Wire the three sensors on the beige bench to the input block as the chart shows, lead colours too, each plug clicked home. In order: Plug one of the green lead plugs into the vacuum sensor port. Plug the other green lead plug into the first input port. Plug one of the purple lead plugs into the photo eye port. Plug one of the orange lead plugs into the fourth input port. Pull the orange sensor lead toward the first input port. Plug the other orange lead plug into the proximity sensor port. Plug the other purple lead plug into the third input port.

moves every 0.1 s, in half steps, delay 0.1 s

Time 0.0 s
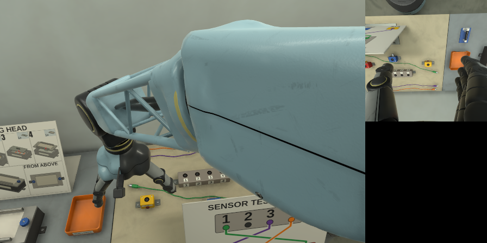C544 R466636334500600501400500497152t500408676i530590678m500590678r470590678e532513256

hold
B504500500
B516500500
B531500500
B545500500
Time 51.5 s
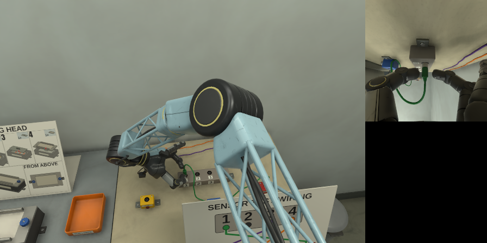C544 R494702391575565510489497599026t500474658i530623659m500523660r470622659e521582344

R462474501491504537500t500499500
R439470505489504547500i500501499
R414470508488506555500r500501499
R398474509485508561500
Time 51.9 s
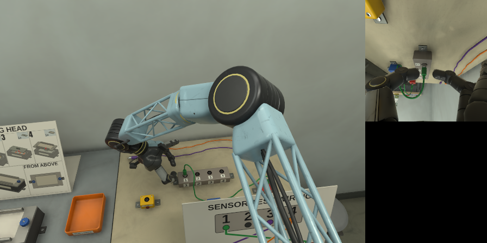C544 R484697391555584504492501600027t500474658i530624657m500524660r470624658e530577344

R389480510485508564500
R391488513484506566500
R405496513484506566500r500502498
R419504513484508566500
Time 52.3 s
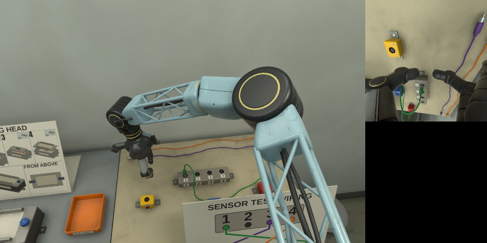C544 R460694392514599492493509599027t500473658i530625657m500524660r470623659e542580346

R436514511484508566500
R448522511486508567500
R462530509487508563500
R475534506488506555500
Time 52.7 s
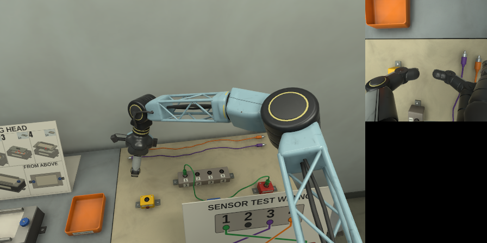C544 R446697394470593481492517598027t500473658i530625657m500524660r470623659e559596349

R487534504490506543500
R495532503494506529500
R500520502497504518500
R500508500
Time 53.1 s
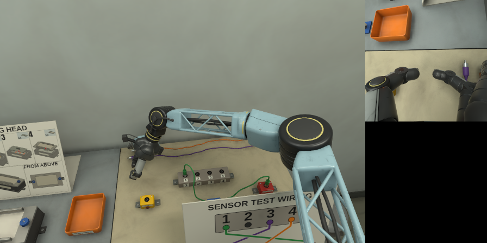C544 R443704395446581477490521597027t500473658i530625657m500524660r470623659e573616349

R498500498500500502500
R498500498
R500502498
R501504490
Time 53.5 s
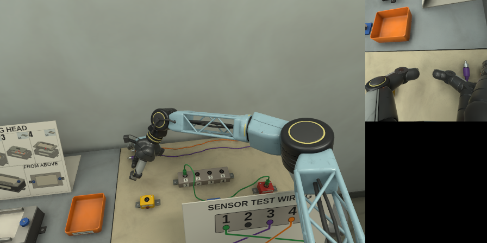C544 R443704395445580477490521597027t500473658i530625657m500524660r470623659e574619348

R503504476
R503504462
R507500454r500503497
R507500449e523482495
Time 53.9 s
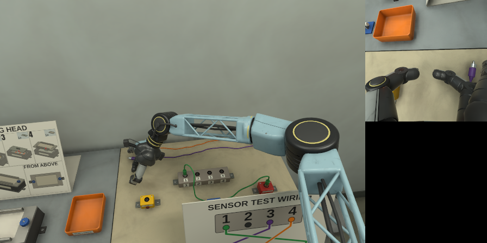C544 R444705389445580477490520597027t500473658i530625657m500524660r470623659e577618348

R506500446r500504496e523478495
R506500446
R506498446r500504496
R505500450r500504496
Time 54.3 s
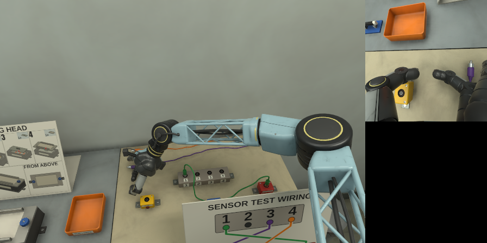C544 R445705378445580478490520597027t500473658i530625657m500524660r470623658e582614347

R505500454r500503497
R505500466
R503498478
R498488500506504503500
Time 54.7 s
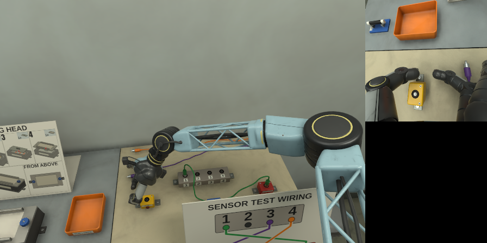C544 R446705370445580478490520597027t500473658i530625657m500524660r470623658e586611345

R495478523513510506500
R490480555523518509500e507454495
R485490579531524513500e496450497
R481504590534526515500e480446501
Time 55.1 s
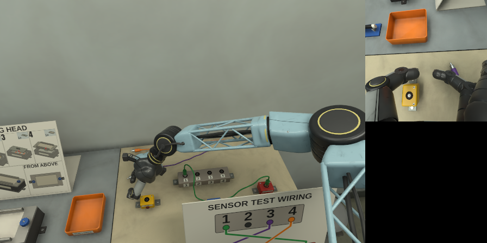C544 R444701378439579492498508600027t500473658i530625657m500524660r470623658e587606345

R481512590532524515500e457440506
R483516574527516512500
R488518555519510507500
R496514530510506503500
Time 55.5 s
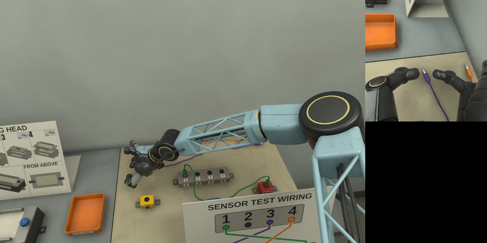C544 R440704395433572516511489599028t500473658i530625657m500524660r470623658e581597346

hold
R502500502502502500500
hold
hold
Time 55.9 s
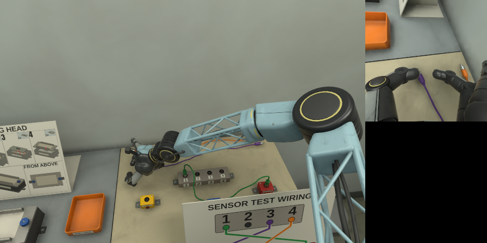C544 R440704397432571520514486598028t500473658i530625657m500524660r470623658e577594346

hold
hold
R500500502
R502500502
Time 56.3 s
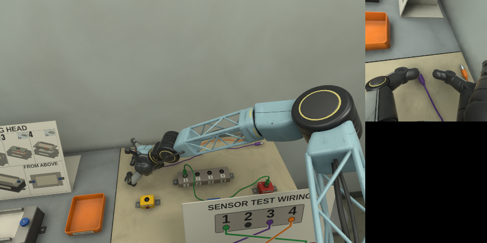C544 R440704397433571520514486598028t500473658i530625657m500524660r470623658e576593346

hold
hold
hold
R511518492t500499500m500501500
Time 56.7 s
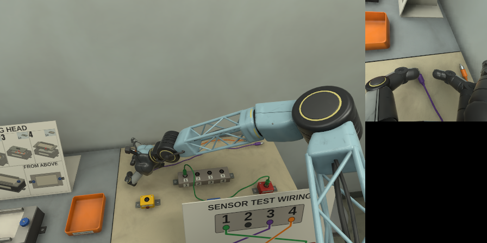C544 R440705398433571520514486598028t500473658i530625657m500524660r470623658e577593346

R520534485
R518542486
R509540493
R503534496
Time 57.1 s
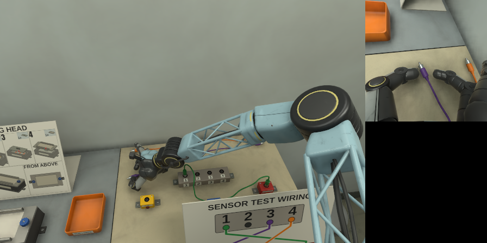C544 R443711395433571520514486598029t500473658i530625657m500525660r470623658e576593346

R500522500
R500512500
Rt500501501m500498500r500501499
Rt500503502m500495500
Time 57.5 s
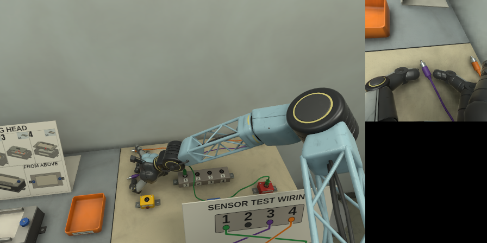C544 R443714395432571520514486598028t500474656i530625657m500525660r470623658e575595347

Rt500503502
Rm500495500
Rt500502502m500495500
Rt500502502m500495500
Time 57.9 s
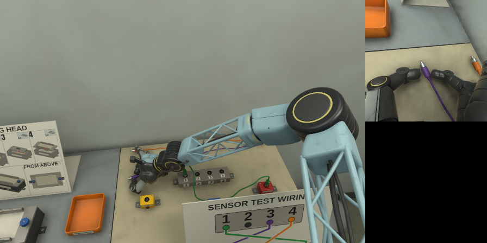C544 R443714394432571519514486598020t500476656i530625657m500520660r470623658e574594347

Rt500502501m500495500
Rt500503501m500495500r500502498
Rt500503501m500495500
Rt500501500i500499501m500495498
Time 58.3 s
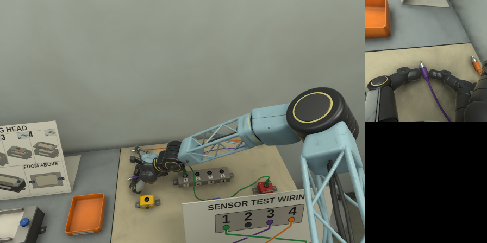C544 R443714394432571519514486598013t500478657i530625657m500515661r470623659e574594347

Rt500508496i500494505m500485490r500499501
Rt500515492i500493506m500476483r500495504
Rt500517491i500492506m500477483r500491507
Rt500519490i500492506m500475483r500491507
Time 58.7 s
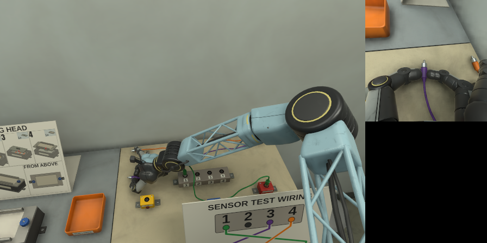C544 R443714395433571520514486598008t500479656i530619661m500510658r470622659e574594347

Ri500492506
Ri500492505m500474483r500492506
R500510500t500519489i500492505
Ri500492505r500492506
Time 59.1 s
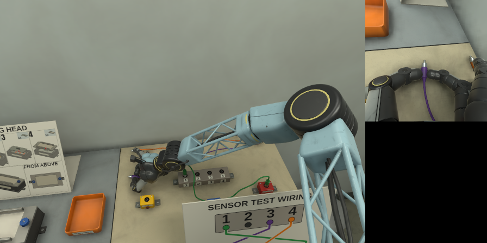C544 R443714395433571520514485598007t500480657i530610668m500511659r470619662e573592347

Ri500492505
Ri500492505r500492506
Ri500491504
hold
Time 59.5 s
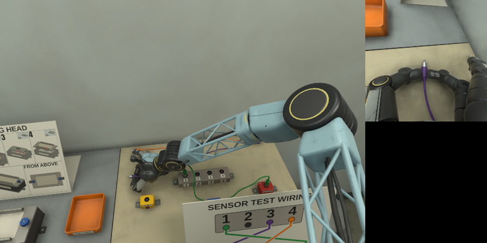C544 R443714396433571521514485598007t500480657i530601673m500511659r470618663e572591347

Ri500495502r500492506
hold
hold
hold
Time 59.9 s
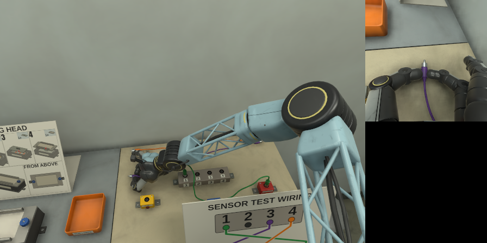C544 R444714396433571521514484598007t500481657i530595676m500511660r470617664e571590347

hold
Rr500492506
hold
hold
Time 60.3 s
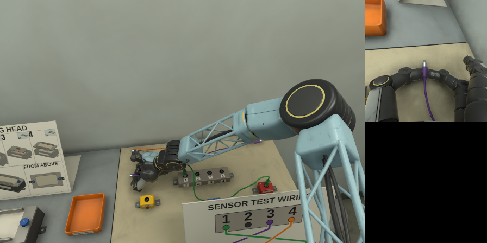C544 R444714397433571521514484598007t500481658i530595676m500511660r470615665e570589347

hold
hold
hold
hold
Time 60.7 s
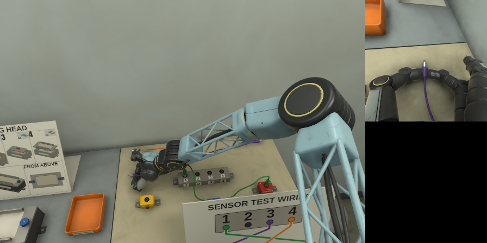C544 R444714397433571522514483598007t500481658i530595676m500511660r470613667e569587347

hold
hold
hold
hold
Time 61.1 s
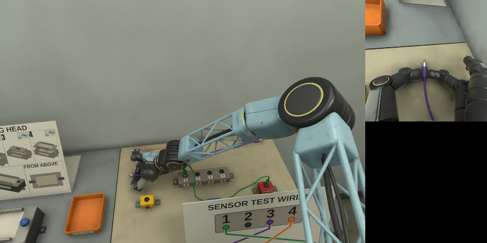C544 R444714397433571522514483598007t500481658i530595676m500511660r470613667e569587347

hold
hold
hold
hold
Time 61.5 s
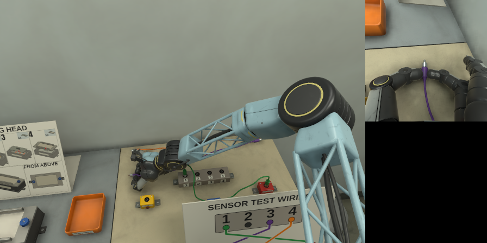C544 R444714397433571522514483598007t500481658i530595676m500511660r470613667e569587347

hold
hold
Rt500519487m500473482
hold
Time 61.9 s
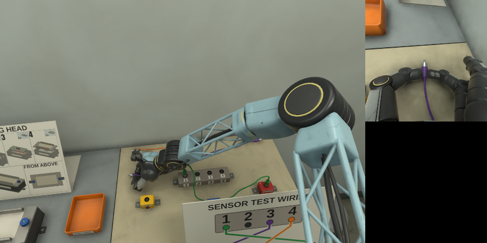C544 R444714397433571522514483598007t500481658i530595676m500511660r470613667e569587347

hold
hold
hold
hold
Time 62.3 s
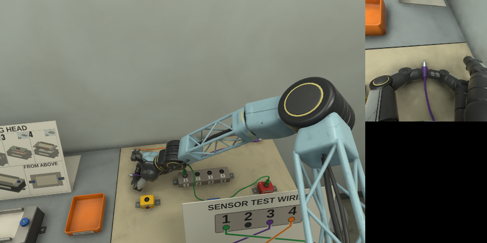C544 R444714397433571522514483598007t500481658i530595676m500511660r470613667e569587347

hold
hold
R494504485493498491500
R494494483491498480500e516518500
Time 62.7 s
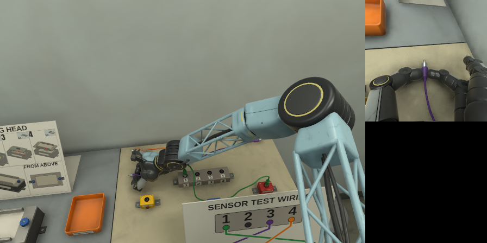C544 R444714397434572522514483598007t500481658i530595676m500511660r470613667e569587347

R497480477490498468500e490488499
R506464475492498460500t500517488i500499501m500475483r500496502e465452493
R511450467493496450500m500474482e441428487
R518444460492496442500t500518487m500473481e422418483
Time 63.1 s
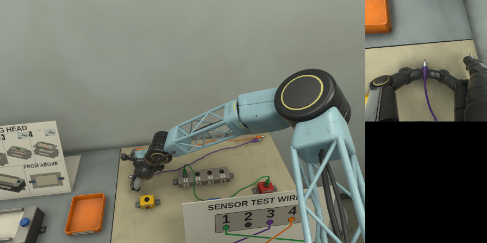C544 R445709392453586518510485598006t500482658i530595676m500511661r470607671e565582346

R523440451493496438500t500521486m500470480r500495503e408414477
R526438445493496438500r500493504e403422472
R531438442493496438500
R533440440493496436500
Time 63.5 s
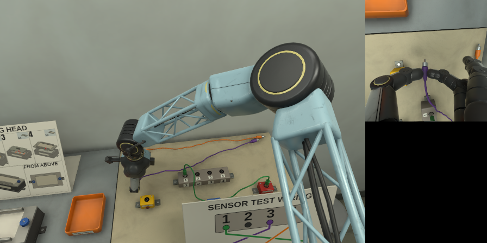C544 R451697382491599513501487599006t500482658i530594677m500512662r470602673e549565341

R533448440493496436500
R528460443495496437500i500501499m500469477r500498501
R523482455495496437500
R514498470495496437500
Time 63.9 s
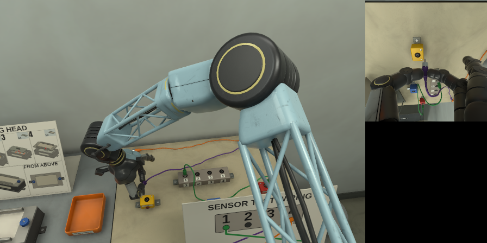C544 R459688369532594509494492600006t500483658i530594677m500512662r470600675e529557335

R507512483496496441500
R499516492497498449500
R496514497498498459500
R498512502499498467500
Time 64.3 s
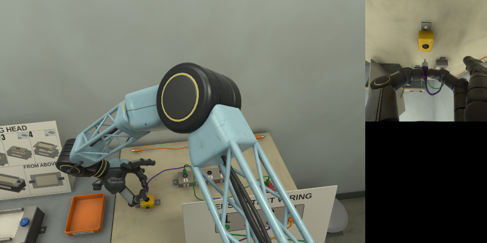C544 R461690366564576507491499600006t500483658i530595676m500512663r470599675e507567334

R500508502501498480500
hold
Rt500517489i500498501m500473481r500498501
Rt500513491i500494502m500477485r500495502
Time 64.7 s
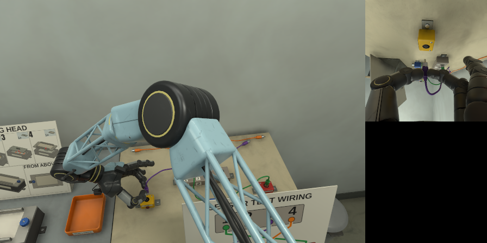C544 R461692366573568507490500600006t500483658i530595676m500512663r470599675e498574333

Rt500510494m500483489
R498502500502498498500i500498501m500483490r500497501
R494518499509498493500i500502500r500498500
R488534496516500490500
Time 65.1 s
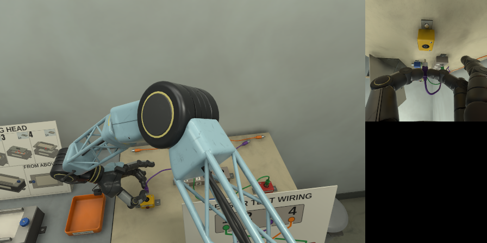C544 R460692366573567509489499599006t500482658i530590678m500512662r470594677e497574333

R486538496513500492500t500511493i500503499m500482489
R494528499507500495500t500513492m500479486r500501500
R500520498i500501499m500480487
R502516500t500510494m500484490
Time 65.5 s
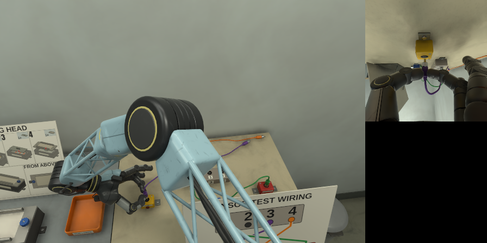C544 R459699365577563513490492599006t500482658i530594677m500512662r470594677e490580331

R500510500
R500506500
R500508502t500512493i500501500m500480487
Rt500514492m500478485
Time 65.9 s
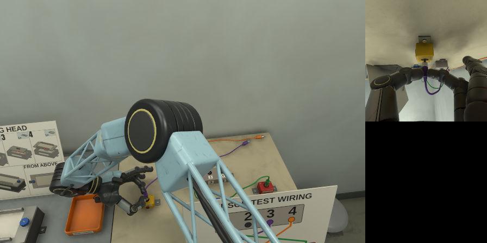C544 R458700365577563513490492599006t500482658i530593676m500512662r470594677e490582332

R500508500t500515490m500475482
Rt500517489m500472480
Rt500519488m500470477
R502508500t500520487m500469476
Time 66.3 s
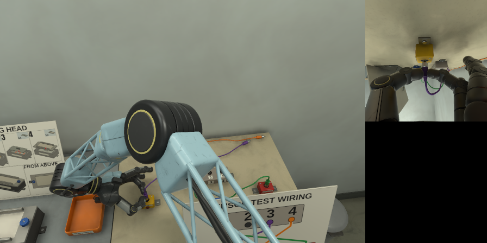C544 R458701365577563513489492599006t500482658i530594676m500512662r470594677e490582332

hold
hold
R500508500
hold
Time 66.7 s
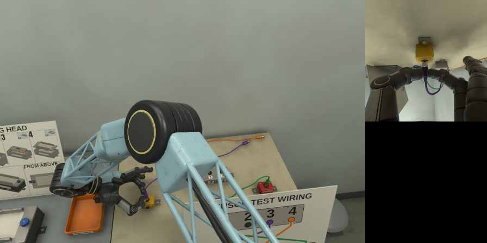C544 R458701365577563513489492599006t500482658i530594676m500512662r470594677e490582332

R502510500
hold
R502510500
hold
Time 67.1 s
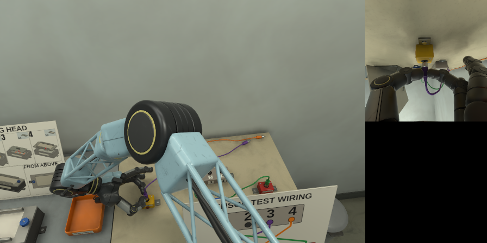C544 R458701365577563513489492599006t500482658i530594676m500512662r470594677e489583332

R500512500
hold
R502512500
R502510500
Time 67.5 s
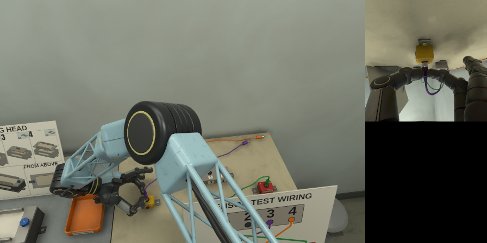C544 R458702365577563513490492599006t500482658i530594676m500512662r470594677e489583332

R502508500
R502510500
hold
R500510500t500519488m500468475
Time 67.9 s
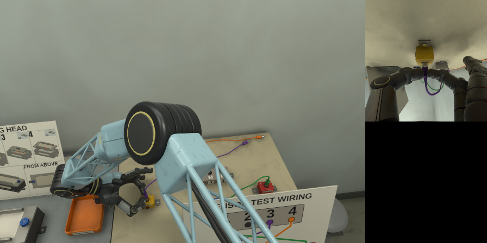C544 R458702365577563513489492599006t500482658i530594676m500512662r470594677e489584332

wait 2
R502506500t500510494m500482489
R502502500t500501500m500499500
R502500500t500499500m500501500
hold
Rt500498500m500502500
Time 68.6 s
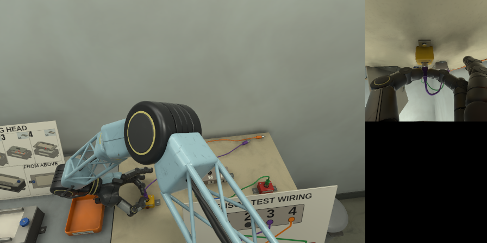C544 R458702365577563513489492599007t500482658i530594676m500512662r470594677e489583332

hold
R500500500t500495500i500502499m500506500r500502499
Rt500493500i500515492m500510499r500516491
Rt500491500i500517491m500510498r500523487
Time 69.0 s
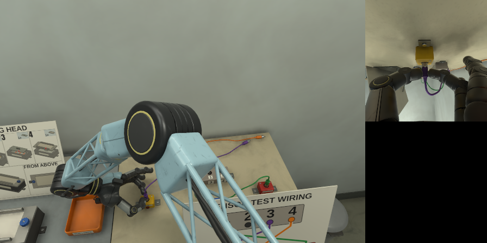C544 R458702365577563513489492599011t500480658i530595676m500514662r470594677e489583332

Rt500494500i500520488r500523485
Rt500498500i500516489m500503499r500516489
R500498500500500502500t500502500i500513490m500500499
R498482500497502506500t500501500i500509493m500500499r500509492
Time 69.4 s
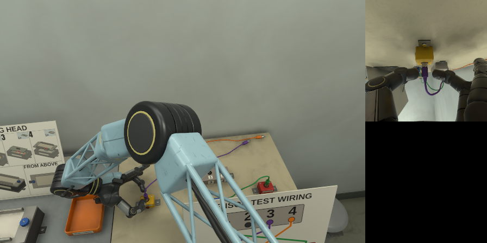C544 R458702365577563513489492599028t500473658i530615665m500524661r470617664e489583332

R498462500494502511500r500505496
R517436507493504517500m500501500r500505496
R542418514493504521500i500501499
R571416524491506523500r500501499e609400504
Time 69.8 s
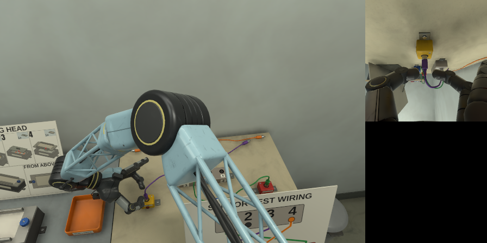C544 R459695365572568510491495599026t500474658i530623658m500524660r470623658e496576333

R590426531491506521500r500501499e617408501
R604444535491506519500
R611460540491506517500r500502498
R615478543491506517500
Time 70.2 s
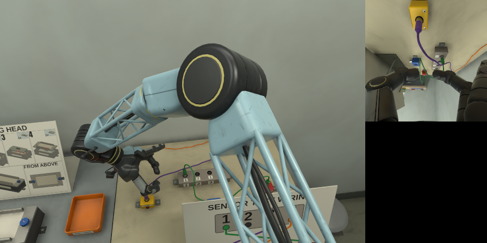C544 R476680372561579504494499600027t500474658i530623658m500524660r470623659e519557333

R615490545492504515500
R614502547494504513500
R612508549494504511500r500503497
R612516547495504509500
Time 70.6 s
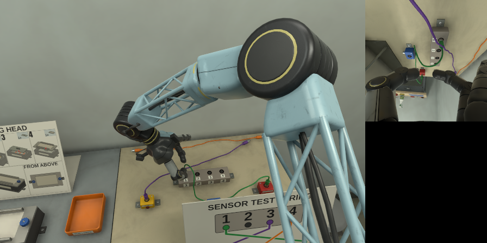C544 R499678381552585498497504600027t500474658i530623658m500524660r470623659e543550333

R612520547497504508500
R610526546497504506500
R609528546497502504500
R608532548499500504500
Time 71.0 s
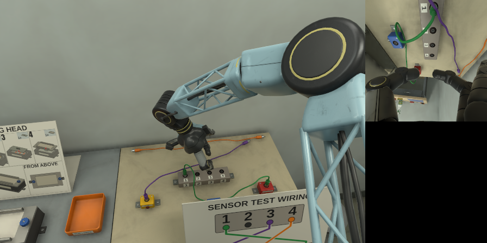C544 R523682391547588494499508600027t500474658i530623658m500524660r470622659e560552334

R609534546499502504500
R609536546
R607540546500500502500e548530503
R605540545500500502500
